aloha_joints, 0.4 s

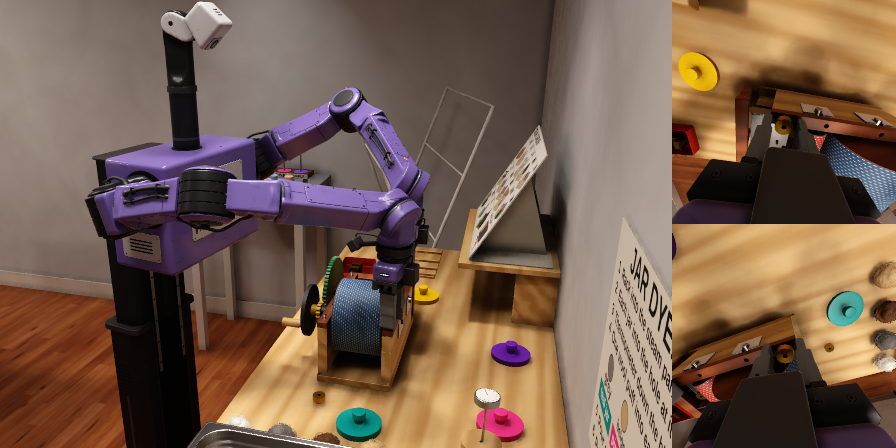R joints 109 17 63 69 -37 -93 72, 597 -93 153, 0 0 -100, 1 -100 0, 33. L joints 124 21 47 87 -32 -78 78, 548 122 152, 0 0 -100, 18 -98 0, 34. Torso joints 785. Base. Camera 960 -1078 695, -42 85 -32, 90 44 0
[2.160, 0.373, 0.814, 1.522, -0.554, -1.368, 1.364, 0.36, 1.895, 0.298, 1.105, 1.197, -0.648, -1.631, 1.253, 0.35, 0.785, 0.000, 0.000, 0.000]

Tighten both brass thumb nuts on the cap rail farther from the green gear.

[2.164, 0.372, 0.815, 1.519, -0.549, -1.374, 1.364, 0.41, 1.900, 0.295, 1.103, 1.194, -0.644, -1.636, 1.254, 0.34, 0.785, 0.000, 0.000, 0.000]
